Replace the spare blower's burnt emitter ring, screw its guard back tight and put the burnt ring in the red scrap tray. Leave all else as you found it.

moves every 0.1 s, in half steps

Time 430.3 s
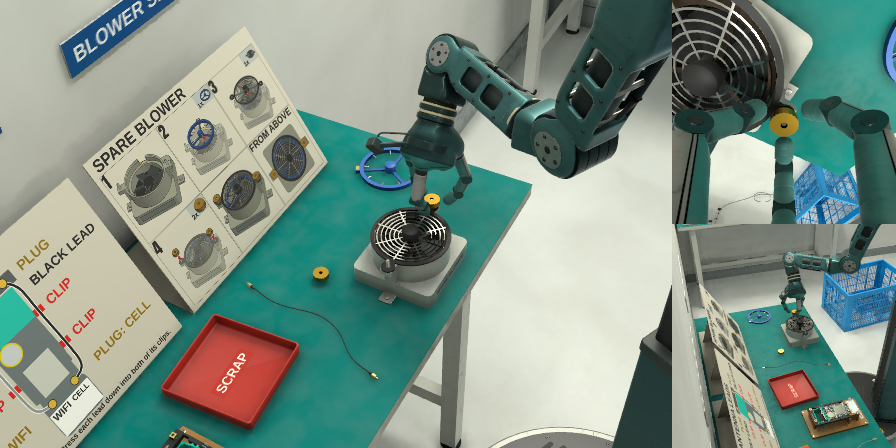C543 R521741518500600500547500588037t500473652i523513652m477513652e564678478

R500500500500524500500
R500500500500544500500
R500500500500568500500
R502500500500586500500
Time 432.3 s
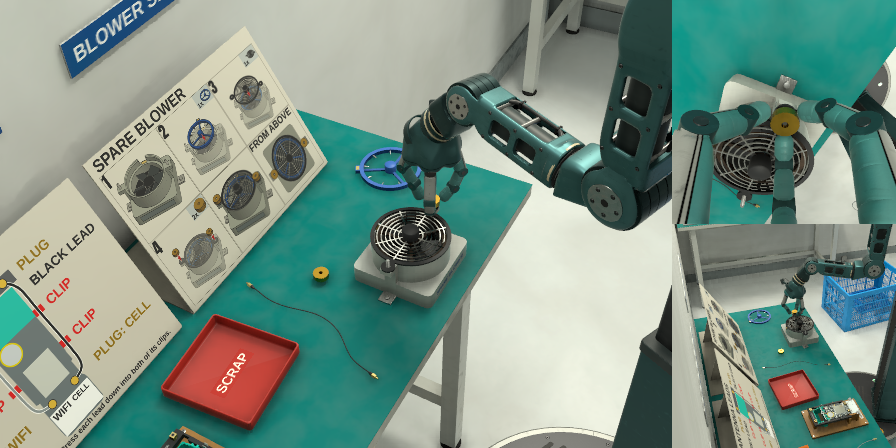C543 R520741518500600500580500440028t500478652i519511652m481511652e577681457

Rt500504500i496498500m504498500
Rt500504500i496498500m504498500
Rt500504500i501500500m501500500
Rt500501500i497498499m503498499
Rt500506497i491495495m509495495
Rt500510495i484491492m515491492
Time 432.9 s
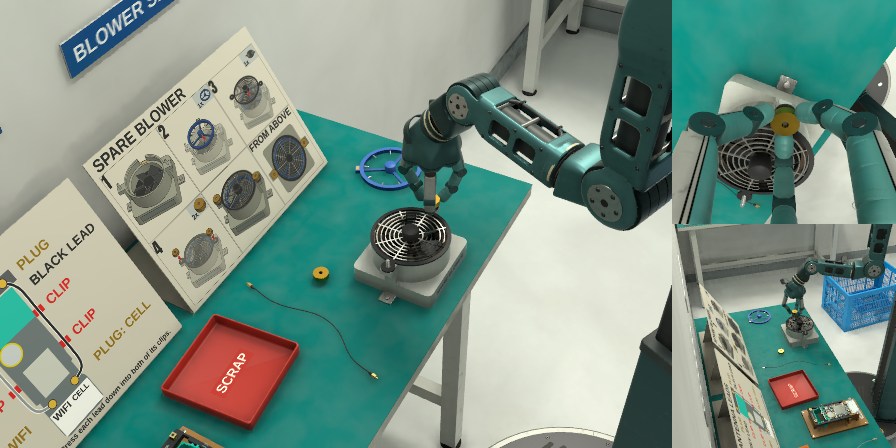C543 R520741518500600500580500440022t500481652i517510652m483510653e577681457

R500500500500496500500t500512494i483490491m517490491
R500500500500484500500m516491491
R500500500500468500500
R500500500500452500500
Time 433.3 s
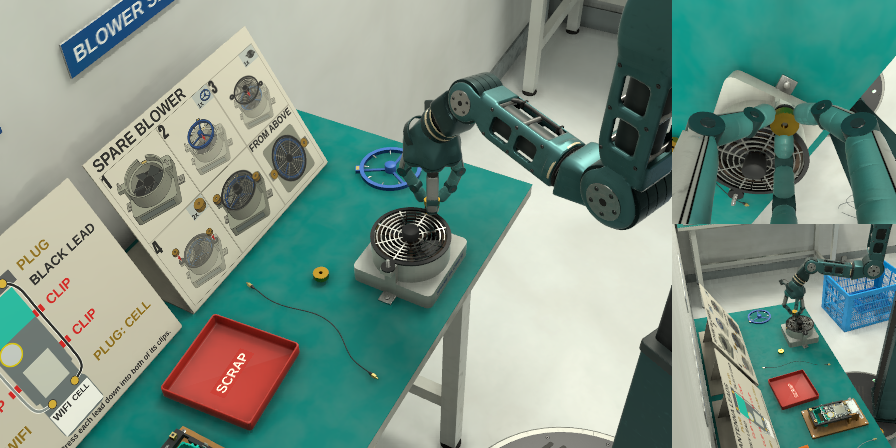C543 R520741518500600500585500447020t500482652i516509652m484509652e577681458

R500500500500440500500
R500500500500434500500
R500500500500432500500
R500500500500432500500
